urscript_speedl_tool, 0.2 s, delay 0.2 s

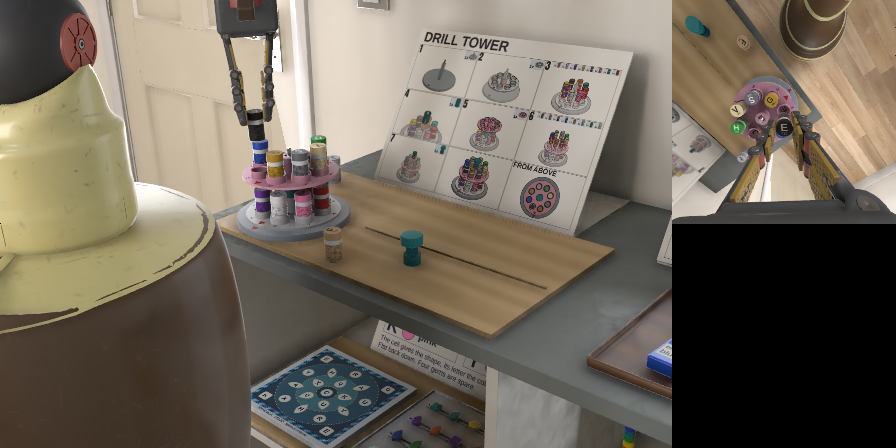R -145 342 1263, 0 100 0, -99 0 -16, 25. Base. Camera 550, -2 40 92, 100 5 0

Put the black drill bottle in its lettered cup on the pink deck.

speedl(in_tool([-0.001, -0.001, 0.019, 0.00, 0.00, 0.00]), a=5)
rq_move(222)
set_base([0.000, 0.000, 0.00])
